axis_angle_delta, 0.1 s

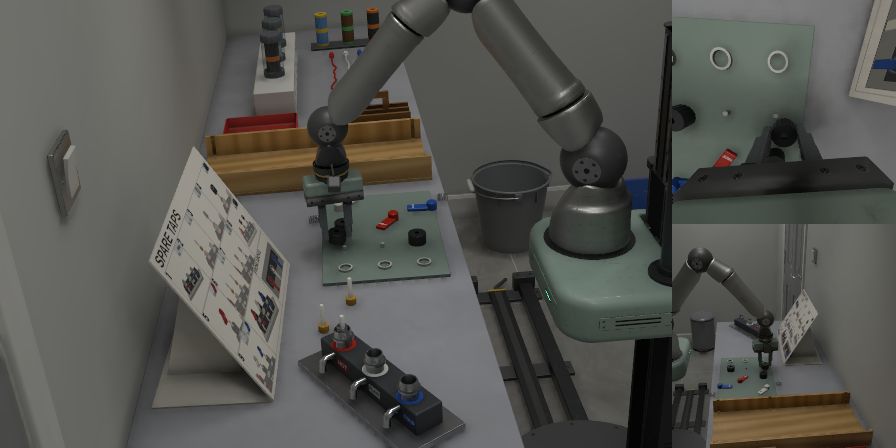R 508 -115 841, 0 0 -100, 99 13 0, 35. Base. Camera 488 1516 1710, 1 -89 -46, -100 3 -8

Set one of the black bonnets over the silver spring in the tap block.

position: 0.0 2.7 2.1; rotation: 0.01 0.00 1.00 4.6; gripper: 2.6
base: 0.0 0.0 0.0
